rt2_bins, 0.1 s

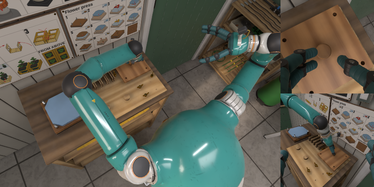R 317 -218 390, 66 67 -34, 74 -65 15, 126, tips 0 -75 146, 12 74 147, -12 74 147. L 564 -55 97, 35 -23 -91, -52 -86 1, 32, tips 0 25 146, 12 -24 147, -12 -24 147. Base. Camera 83 292 892, 32 -31 -89, -54 -84 10

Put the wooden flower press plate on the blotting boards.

0 128 128 128 128 128 128 0 128 128 128 128 128 128 128 128 128 128 128 128 128 128 128 170 128 128 128 128 128 128 128 128 128 128 128 128
